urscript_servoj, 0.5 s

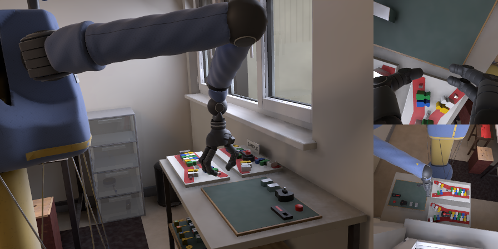R joints 99 39 -120 117 -65 -5 -22, 642 -209 69, 0 1 -100, -99 -13 0, 54, tips 0 -39 163, 15 38 165, -15 38 165. Torso joints 739. Camera 59 -1309 537, 37 90 -21, 92 -39 -7
servoj([1.7216, 0.6751, -2.0993, 2.0371, -1.1398, -0.0854, -0.3886])
rq_move(165)
set_thumb([0.000, -0.039, 0.163])
set_index([0.015, 0.038, 0.165])
set_middle([-0.015, 0.038, 0.165])
set_torso([0.739])

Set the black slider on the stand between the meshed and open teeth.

servoj([1.7184, 0.8109, -2.0706, 1.9084, -1.1824, -0.0419, 0.1866])
rq_move(163)
set_middle([-0.015, 0.037, 0.165])
